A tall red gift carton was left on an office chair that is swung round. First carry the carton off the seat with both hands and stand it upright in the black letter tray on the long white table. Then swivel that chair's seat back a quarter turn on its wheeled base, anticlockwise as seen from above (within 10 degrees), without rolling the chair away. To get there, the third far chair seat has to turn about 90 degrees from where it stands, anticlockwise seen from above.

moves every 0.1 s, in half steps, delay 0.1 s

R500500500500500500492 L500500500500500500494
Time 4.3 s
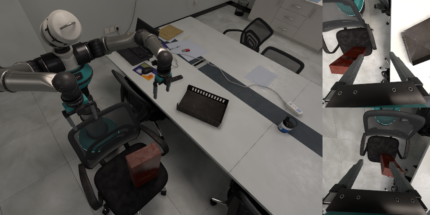C552 R430664349500600500576500565080e366616361 L514681413500600500575500566080e483633472

R505508496500502500500 L503506492498498499500
R510522490498506499486 L504514481498496499491
R519542479497512498500 L509528462495492497500
R529560472495518497492 L514542444491486496493
R539578464493526495500 L518556428485478494500
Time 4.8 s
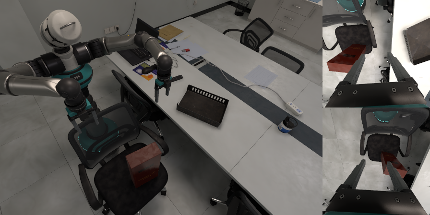C552 R433671346501600498580500560061e367618360 L515685407502600497572501570064e483634469

R547592457491536492492 L522566415480472491494
R550598452489546488500 L523570407474464489500
R550598452487554486493e536536498 L523570404466458489494e500532471
R551596455488560482500 L520568407461456493500e501532481
R549592461488564479492 L519566413457454495494
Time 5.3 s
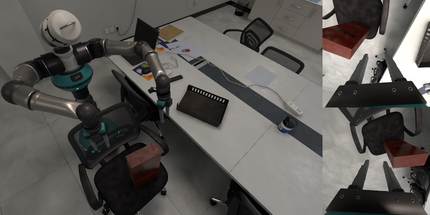C552 R446696334507599488597497524043e376628358 L521703383514596477547514587050e484642459

R545586463487566476500 L517560419453452497500
R542578464489564473495 L513554424452454499497
R539572468490564472500e524546500 L512550433452456503500
R537568472492564470500e521554498 L510548436451456505500
R536564476494562467500e520552499 L508544442448460508500
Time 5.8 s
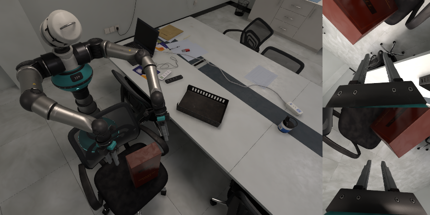C552 R456716325515595473593477472030e385640358 L525717365529582451513547587041e484653455

R536560479495560465500e518554503 L503542446447464510500
R531554483496554468500e517548507 L500538454450468512500
R528548488497548469500e516542509 L498534457455474513500
R523540492498538474500e516532511 L497528466462480510500
R521534495499530480500e516530511 L495524475470486508500
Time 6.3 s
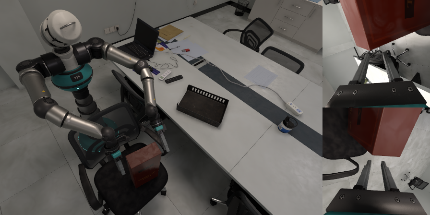C552 R465733320524587457553451431030e390654360 L526729350542557430481582555041e482668452

R516526499500520486500e510530510 L497520483479492505500e481566506
R511524502e504530505 L497520491
R507512500 L496512495498498499500
hold
hold
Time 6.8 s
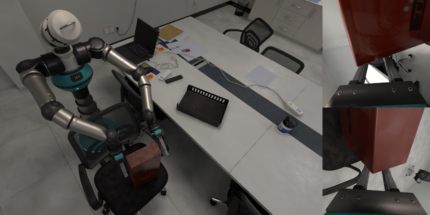C552 R469739320526585454541447425030e393661362 L524734347545550426475587543041e478682452

hold
R500500500 L497500501
R505500506 L489500502
R511500512501498498500 L479498502501500498500
R517500514 L475498497e496516509
R521500515 L477498491e493520500
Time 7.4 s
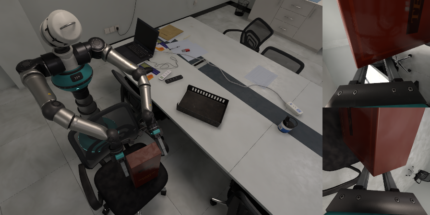C552 R470739321527585455541447426030e394661363 L522734347545550426476587544041e478683453

R520500514 L481500489e492516497
R515498510 L485500490e493512495
R512494511 L483498486e493510493
R519490515 L476494481e491508492
R522488520 L472494478
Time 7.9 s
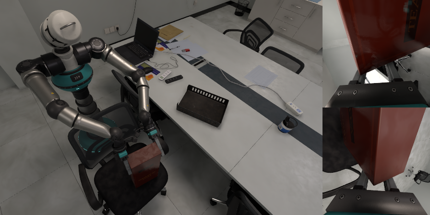C552 R473739323526585455542447426030e397663365 L519734346546550427476586544041e477686454

R525488527 L464494475
R525488527 L462492474
R528484529 L461490473
R527476528 L461482473
R526472530 L461476473
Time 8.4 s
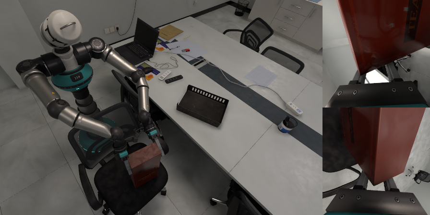C552 R474738323526585454542448426030e397662366 L519734346546551427475586544041e477687453

R527468528 L462472474
R527468528 L462474474
L463480472
hold
hold
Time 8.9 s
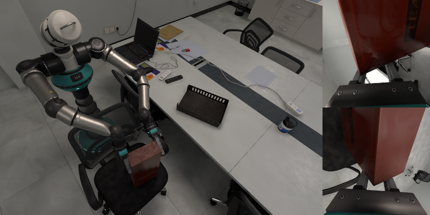C552 R474734323526585454542448426030e396659365 L519729346545551427475586544041e478685454

L462494474
R524488529
R519488535501504498500 L459494474498508499500
R513488541501508498500 L457494475498512499500
R509488547499512497500 L455494477498514499500
R503486548499514497500 L451494476498518499500
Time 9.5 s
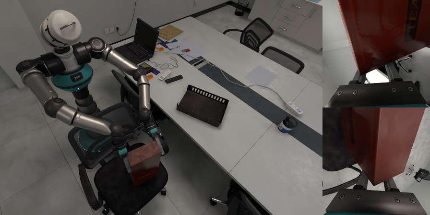C552 R472734325524585454539448424030e396658365 L518729346543551425477586545041e478684455

R500486553499518497500 L450494478498522499500
R497484557499520497500 L448494476498524499500
R495486560501522498500 L447496478498524499500
R496486558501522498500 L447498478498526499500
R496486558499522497500 L444498479498526499500
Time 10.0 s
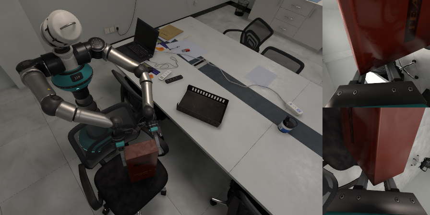C552 R466733333515585449525447419030e396654364 L515729346529550418485587547041e481679458

R497486557499522497500 L444498479498526499500
R500486553501522496500 L447500478500524500500
R505486549501520496500 L452500479501522498500e491450453
R506486548501520496500 L454500478501522498500e487470459
R505484549499522497500 L455502484500524500500e488488468
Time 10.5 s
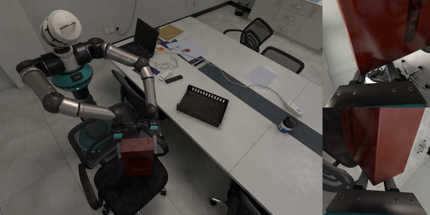C552 R459733344504584446508446416030e398651366 L509729346511549413495587548041e482662451

R504486551498524496500 L454502485498524499500e490498479
R502488550498522496500 L453502487498522499500e494506491
R501488547498522496500 L451502490499522497500e497508493
R503488546498522496500 L450504492498522499500e497512493
R504498539499518497500 L452512491498520499500e496520495
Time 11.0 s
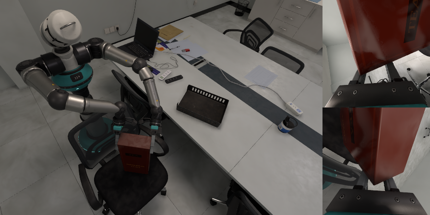C552 R454733354493584446492446416030e402651371 L504729346493548413504587548041e480661446

R510508528501514496500 L460522492498514499500e496528495
R515512517 L465528491498508499500e495528497
R517510507498502496500 L470526491e497522501
R519504504 L474520492e499518504
R520504502 L474520492e501514503
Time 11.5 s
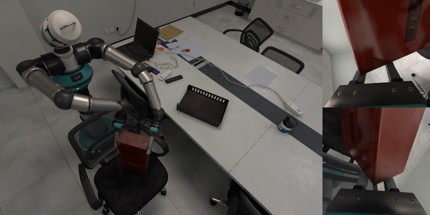C552 R451737361485584447480445419030e404655374 L500733347481548415511588547041e479667444

R520504499499496497500 L481520492e500510507
R517504500 L486516495
R512504501 L489514498
R508508498 L493514500
R506510499 L497514501
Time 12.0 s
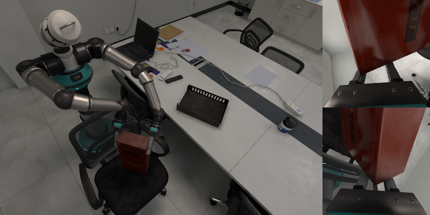C552 R451738361486584447479445419030e405655374 L500733347480548415512587547041e478668444

R501510498 L502514501
R496508499 L508510498
R486504503 L516502494
R475500505 L526498494
R472498505 L529500493
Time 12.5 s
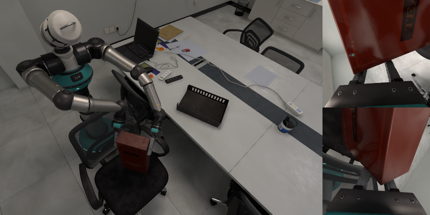C552 R450740362487584447480445419030e404655373 L501735346481548415512588547041e477671443

R479500502 L523500494
R490500500
hold
hold
hold
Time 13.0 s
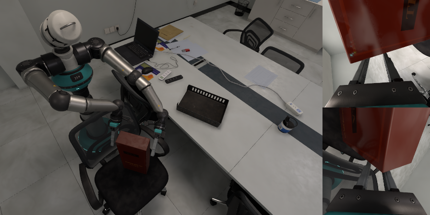C552 R446739362487584447480445419030e402654370 L506735345481548414512588547041e473676439

hold
hold
R497500501500500500497 L500498500
R491496499503496499497 L502486497499498497500
R481490496506492499497 L505470493500496493500e524462519
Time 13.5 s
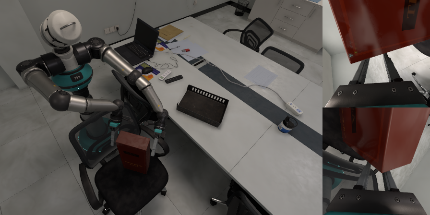C552 R446739363487584447480445419029e402654370 L506735345481548414512588547041e474676439

R467482494511482498500 L504448491500494486500
R458476490517474497500e439454451 L502430489502490480500
R456476487519466496500 L493422495504486473500
R463478484521460495500 L484424501504484469500
R468478483522454493495 L475424507507484466503
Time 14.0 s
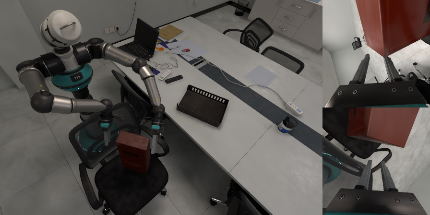C552 R437735361499590456496456410026e388644360 L506720343496550414521585549041e481657447

R475478476524448490500 L465424515509482462500e500416532
R482482470524442487500 L454426524511478459511e499434533
R490484469520440485500 L442432535515478457500e497454525
R498486467518440481496 L437436539515478457508e496472512
R505488465515442479500 L433444544516480460500e490474493
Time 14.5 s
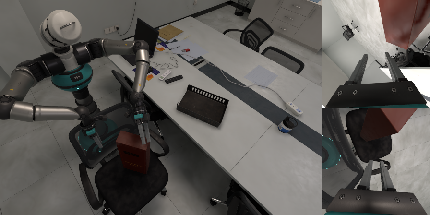C552 R431729355525595481537473411021e359641348 L496699348530553421539569561052e482638457

R511490464513446477500 L433452544518480464509e479464471
R517494468510446475500e447556492 L434462539519478465500e463454445
R520498470508446471497e456580494 L435472538519478465508e449454426
R524502473507446466500e470592498 L439488536522478464500e438464414
R531506476503446461500e493596503 L447502531525476464504
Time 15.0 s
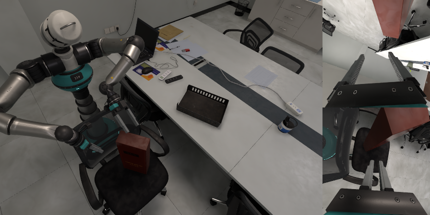C552 R434727346548587511571469436014e342653345 L478687360562548438545543578077e475628448

R540516481501446457500e516594509 L455524523527474465500
R547522489502450455500 L462544513527474468500
R551526496500458458500 L473564503524476473500
R552530502498468464500 L485576497520480478500
R545528505498478472500 L493570493516486484500
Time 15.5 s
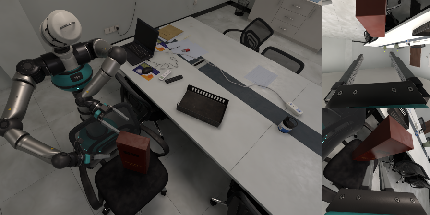C552 R445731341565564540576442470014e349676348 L466694365586537465534510593080e455632422

R534526504498486482500 L498558489510492490500
R522518503498492489500 L501544491505496493500e478536480
R517512504499496494500 L502532494502498497500
R508506503499498497500 L501516496
L501506498
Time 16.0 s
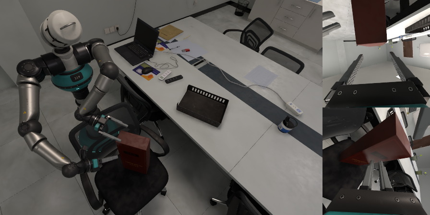C552 R454737342569554548569430480014e361685353 L466709363592530475527498596080e447646413

hold
hold
R504502505 L502502497500498500500
R508502510500498500500 L506508495
R510502517 L511518491500498500500
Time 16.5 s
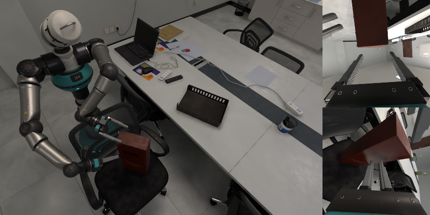C552 R454737343569553549568430480014e362685353 L466710363592531476526498597080e447646413

R511500520498498499500 L517524490e506528499
R506500519 L521530490e518540505
R504500515 L523534494
R504500512 L525536495
R502500511 L522536493e513536509
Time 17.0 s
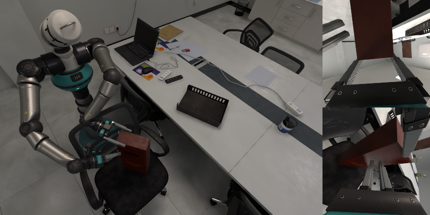C552 R457738348569553549568429482014e361686353 L472718361592530477525498597080e449654413

R502500508 L522534493499500502500e514540507
R503500509 L522532496e512536508
R502502508 L517528497e510530510
R503496507500500500500 L512520496e507524507
L510518500
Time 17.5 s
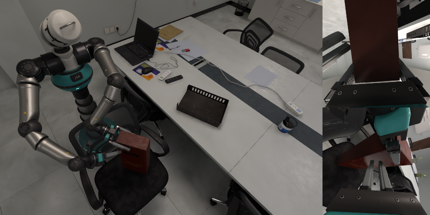C552 R457737350569553549568429482014e360686353 L477726359592531477525499597080e452663415

R501502503 L507512497500500500480
R503496507
R503498514
R504500515
R504500515
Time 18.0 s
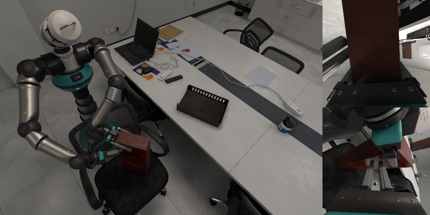C552 R458738353569554549568429481014e360686353 L478728359592531477525499597074e452666415

R504498515 L498498499
R504492519 L499494497
R504484519 L499484497
R505474518 L499472497
R504466515 L499456494
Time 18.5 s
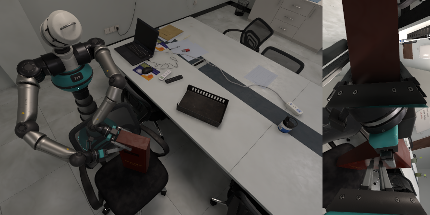C552 R458735354569554548568430481014e357685352 L478727360592532476526498597074e453665416

R501460513 L498446492
R501458513 L498446492
R504458512 L498448492
R503466514 L500454493
R503474514 L500462493e495478497
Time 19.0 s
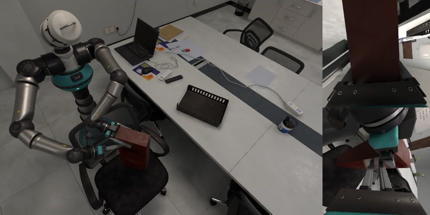C552 R458725354569554548568429481014e355680350 L479717360592532477525497597073e456659417

R501486513 L497474493
hold
hold
hold
R503486514 L497476493
R501470516501496498500 L496458495498500496500
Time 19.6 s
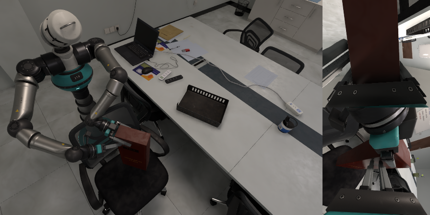C552 R458723354569554548568429481014e355679349 L479714360592532477525497597073e456656417

R500452517502496497500 L495440494496500495500
R499440519 L495426497496500492500
R501424523502496497500e490464490 L495410497496500492500e497446505
R501410527503496495500e490460490 L496396499496500492500e496432512
R500402529506496495500e491462492 L494386501496500492500
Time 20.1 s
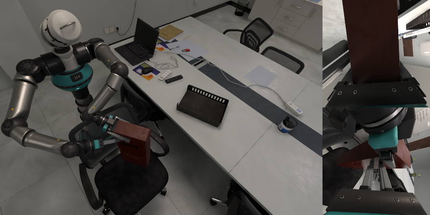C552 R458710355570552548567428480014e352673347 L478701361592530476526495596073e458646419

R503400531506496495500e495460494 L495384504497500491500
R506398533505496493500 L498384506496500488500
R508398537505494493500 L502384511495500487500e485422526
R510400541506494492500 L503386514495500489500e483420532
R514400546504496491500 L505384518496500488500e487428540
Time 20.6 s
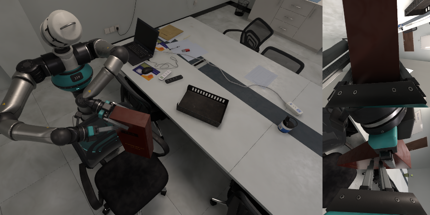C552 R458684359573547549563426478014e349662346 L478674364594525475527492596073e458628427

R519404554504496491500 L510388524497500486500e481426545
R524408560507494490500 L516392533496500485500e482428554
R532414570508494488500 L520400541496500485500e497442561
R540424579506496487500 L529410549499502484500e508456569
R550442590506496487500 L537424559500502483500e515468576
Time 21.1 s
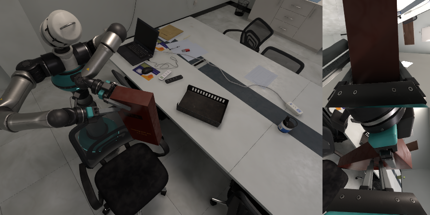C552 R464659369577539551556421474014e353653346 L482647374595518474528488595072e457609442

R557458597507496486500 L543440568498502482500e520478580
R562474601506496485500 L548460572498502482500e526492581
R563486602506496485500 L550472571500502483500e534508582
R565498603507496486500 L550484571500500486500e534516582
R565502603506496487500 L550488571499500484500e537530584
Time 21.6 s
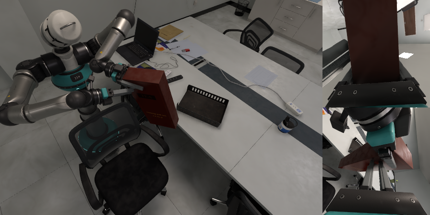C552 R478650389581527552546417470014e365650348 L495636393596505471529481594072e465605466

R563506602505496486500 L549494570499502484500e548556589
R565510603505496486500 L550498569499502484500e554582594
R565516603505496486500 L549502566497502483500e547600593
R563520602504496488500 L548506565497504483500e531614599
R560520603504496488500 L546510563496504488500e514624600
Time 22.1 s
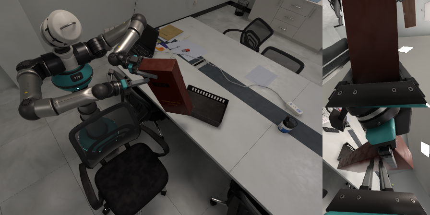C552 R496654410584515552537413466014e383649355 L511637414595495469528474592071e478624493

R560520603502498487500 L546512563496502488500e495624591
R558524596502498487500 L542514558497502486500e478608582
R552522590502498489500 L537512552497502486500
R544520581503496492500 L533512544497502491500
R536516574501496491500 L527508535497502491500e468544543
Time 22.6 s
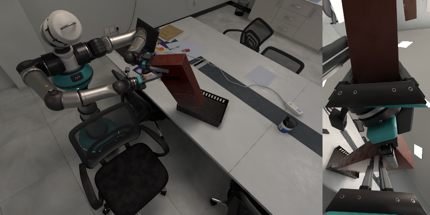C552 R512662429586506551528411463014e400650369 L525644433594488468528470591071e474656520

R531514565 L521508526497502491500e473526528
R525510559501498496500 L515504520497502491500e479516520
R517506549501496496500 L509500511
R512502542501496496500 L504498505496502492500
R506500533 L498496496
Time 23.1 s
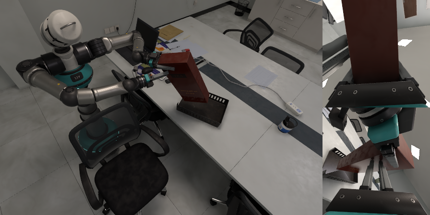C552 R521667440586501550524411462014e409658380 L533648443593485467527468591071e465666529

hold
hold
hold
hold
Re506516509
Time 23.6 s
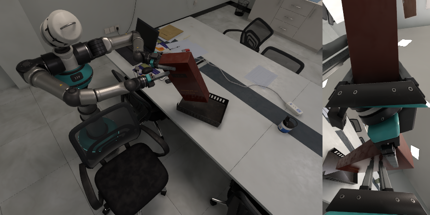C552 R522668441587501550523411462014e410659382 L534649444593485467527468591071e464667530

Le508496491
hold
Re503522509
hold
R495498525 L491494489
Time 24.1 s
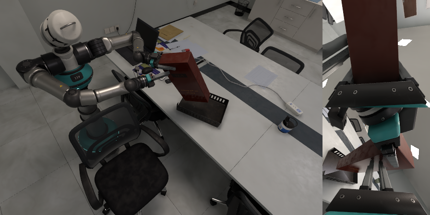C552 R522668441587501550523411462014e410662381 L534649444593485467527468591071e464667530

R496506524499494497500 L490500486e508486496
R497520525 L492516487496502492500e508482496
R499534523501494498500 L492530487e509482494
R499544523 L492540487e512484489
R497546522501494498500 L492544487e515480489
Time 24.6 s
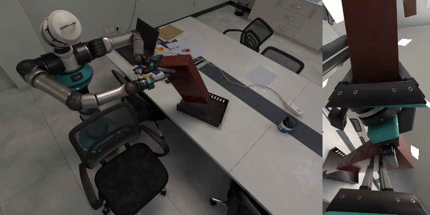C552 R522673441587501550523410462014e409670383 L534655444593483467527467591071e464665530

R497546522 L492544487496500495500
R497544522 L492542487
R499540523 L494536488
R499532523501494498500 L494528488
R497524522 L494520488
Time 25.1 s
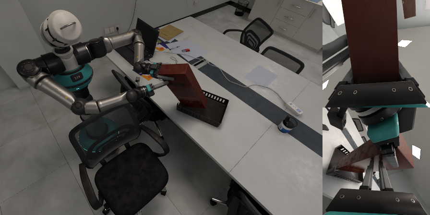C552 R522687441586500551523410462014e407686389 L534669444593484467526467591071e466663528

R497518522 L494518488
R498512520 L497520491
R501506520501496498500 L498520492e517492485
R502500518 L500518493e514490487
hold
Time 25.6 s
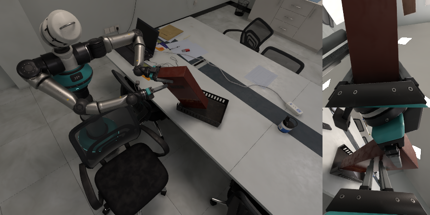C552 R522693442586500551523411461014e405693394 L533672443592479467524465590071e469661526

hold
R500496517 L505514493
R493498507499496502500 L513510495493502510500
R485500494498498506500 L524504500491502513500
R472504471498502513500 L539498507489500519500
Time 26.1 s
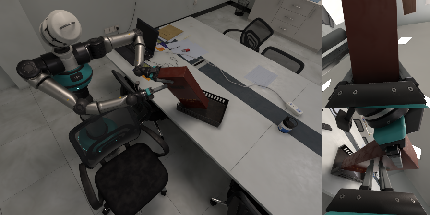C552 R521694442586500551523411461014e405693393 L533672443592479467525464590071e469661526

R458512452500506522500 L553494512488502521500
R449514448500508529500 L551494514488502521500
R448516449499512533500e489352432 L547496516486500520500
R446518451498512535500e484366460 L547496513487500518500e496506502
R439520455498512542500e484356484 L554496513488502521500e502496501
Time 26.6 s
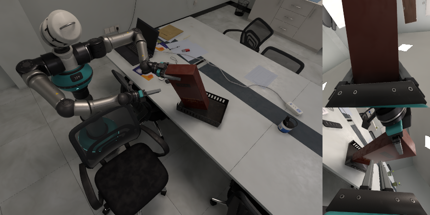C552 R509696431587518546538417460014e402665371 L545668446594491467529470591071e467661528

R433514456499516548508e483342507 L564496517487500523500
R429514458498518552500 L565498518486500524500
R430512464497516554511 L567502519486500524500
R433512471497516554500 L568506518486500524500
R433510473498516552507 L568508518487500523500
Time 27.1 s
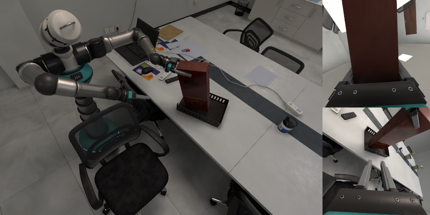C552 R491699418577554532563439452029e397627374 L562665450594505467533479592071e469659526

R431510477498516552500 L568512518487498523500
R429510480498516552507 L568516518487498523500
R424514484497516554500 L562518516488498521500
R420516486497516554507 L555518516487498518500
R416520488498516552500e500480553 L546520515489498516500
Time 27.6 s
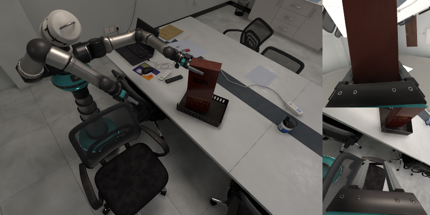C552 R471701410549585520575471441043e393605395 L579666455592520467536490593071e474656519

R408526492498516552508e501492530 L538518512488498514500
R400534497498516552500e505500513 L530518509489496512500
R397538502499516550507e507506500 L523516506490496510510
R402540508498514545500e508512488 L512514504491498506500
R414540511498512535505e509516480
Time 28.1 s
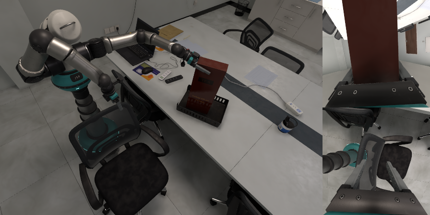C552 R446709408508599515570505428065e393603402 L589668457590529467536497593073e478654513

R432536514499508526500e511514481
R448530512499506519500e510514485
R463522511500504514500e507512490 L496492502
R475514507e505508493 L489484505
R488506504501502503500e502502497 L481472506
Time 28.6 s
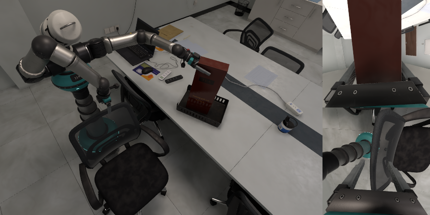C552 R429717412486598514561520423070e395606398 L589668458590528466536500593080e478655514

Re501502498 L473460508
L468450512
L461442514
L457438516
L453440519
